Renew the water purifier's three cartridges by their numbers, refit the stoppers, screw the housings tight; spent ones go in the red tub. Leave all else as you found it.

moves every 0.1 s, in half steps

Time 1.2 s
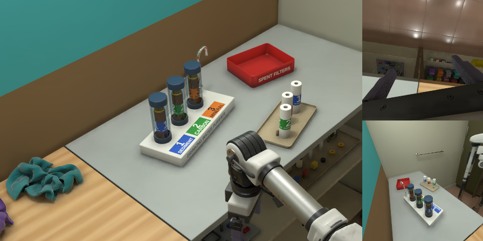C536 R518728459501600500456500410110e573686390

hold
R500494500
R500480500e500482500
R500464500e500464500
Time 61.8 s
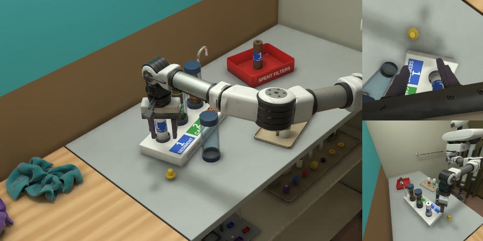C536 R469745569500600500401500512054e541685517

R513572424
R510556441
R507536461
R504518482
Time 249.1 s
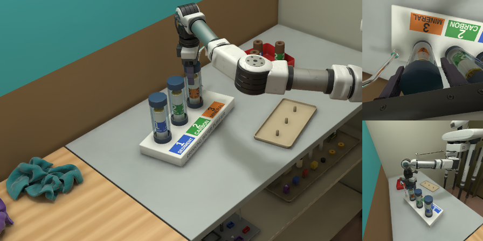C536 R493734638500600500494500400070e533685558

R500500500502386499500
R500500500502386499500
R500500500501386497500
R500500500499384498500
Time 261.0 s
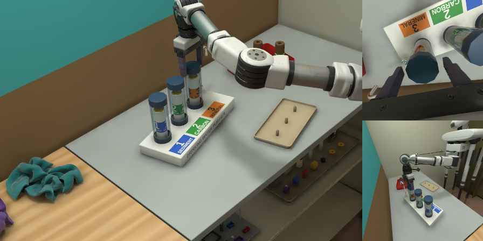C536 R493724639500600500435500424078e534680560

R528410481
R550430466
R568450454
R576466446
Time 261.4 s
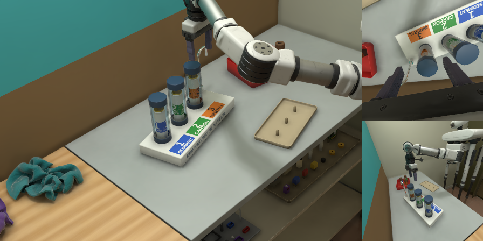C536 R502708632500600500435500424078e536672551

R575474448
R559484461
R537490476
R517496489
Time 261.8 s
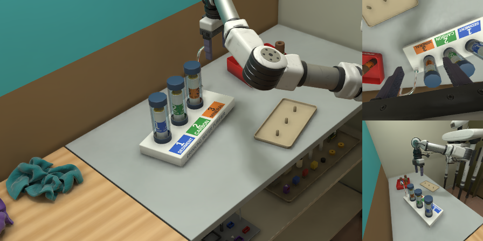C536 R514704624500600500435500424078e538670539

hold
hold
hold
hold
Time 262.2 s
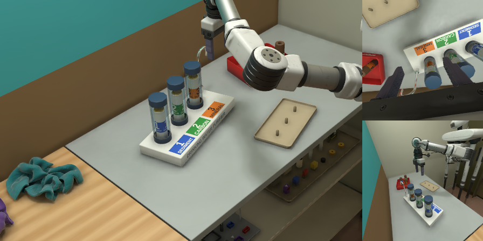C536 R515704623500600500435500424078e538669539

hold
hold
hold
hold
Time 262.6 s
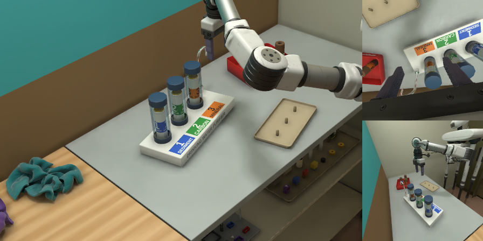C536 R515704623500600500435500424078e538670539

done
